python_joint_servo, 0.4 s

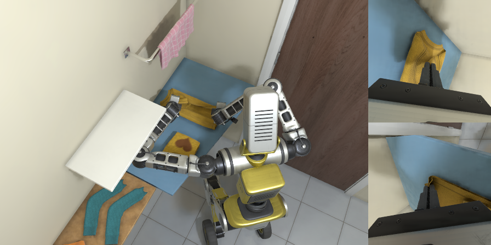R joints 117 -7 -112 104 -102 90 -136, 421 30 28, 64 -29 -71, -65 30 -70, 3. L joints 99 72 -100 118 -117 50 -62, 521 270 40, 70 -18 -69, 59 -41 70, 3. Torso joints 228. Base. Camera -485 447 1554, 49 -11 -86, -23 -97 0
right.servo_j([2.046, -0.129, -1.953, 1.815, -1.782, 1.571, -2.375])
right.gripper.move(0.003)
left.servo_j([1.722, 1.258, -1.737, 2.056, -2.048, 0.866, -1.080])
left.gripper.move(0.003)
torso.move(0.228)
base.move(0.000, 0.000, 0.000)

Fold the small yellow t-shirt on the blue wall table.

right.servo_j([2.050, -0.127, -1.956, 1.820, -1.789, 1.569, -2.381])
right.gripper.move(0.000)
left.servo_j([1.716, 1.258, -1.735, 2.056, -2.059, 0.855, -1.065])
